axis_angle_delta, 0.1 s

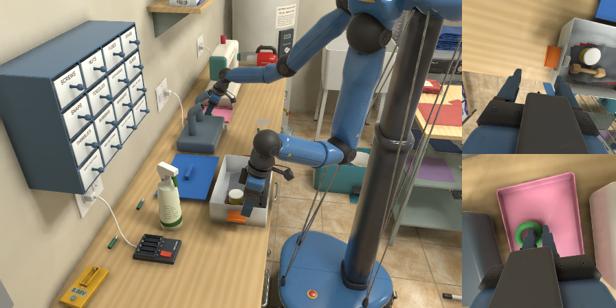R 674 -387 23, 43 -1 -90, -1 -100 0, 16. L 366 423 151, 21 -1 -98, -1 -100 1, 70. Base. Camera 273 1251 884, 14 -82 -55, -99 -17 0

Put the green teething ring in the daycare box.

right position: -0.1 0.2 0.6; rotation: -0.02 0.99 -0.14 0.1; gripper: 0.0
left position: 0.0 0.0 0.0
base: 0.0 0.0 0.0
